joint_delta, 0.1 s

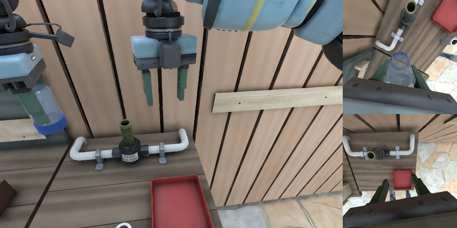R joints 155 24 -95 83 -64 100 -120, 536 -116 1011, -1 0 -100, 0 -100 0, 60. L joints 160 19 -112 70 -57 92 139, 598 136 992, 0 0 -100, -100 -7 0, 57. Torso joints 264. Base. Camera 240 -28 1181, 77 -26 -58, -32 -95 0

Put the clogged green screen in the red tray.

R470423497407476487480500 L507547494529489505482490 B500500500
